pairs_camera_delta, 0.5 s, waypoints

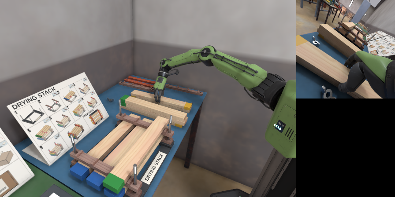R 78 -2 1161, -4 88 48, -44 42 -80, 53, tips 14 13 124, 24 80 125, 6 80 125, -11 43 56. Base. Camera 609, 3 -87 -50

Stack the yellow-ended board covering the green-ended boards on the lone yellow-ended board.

position x=+0 y=+0 z=+0 rotation rx=+0.0 ry=+0.0 rz=+0.1 grip=+16 thumb thumb_x=+0 thumb_y=-9 thumb_z=+0 index index_x=+0 index_y=+8 index_z=+0 middle middle_x=+0 middle_y=+8 middle_z=+0 ring ring_x=+0 ring_y=-1 ring_z=+3 | base forward=+0 left=+0 turn_left=+0.0
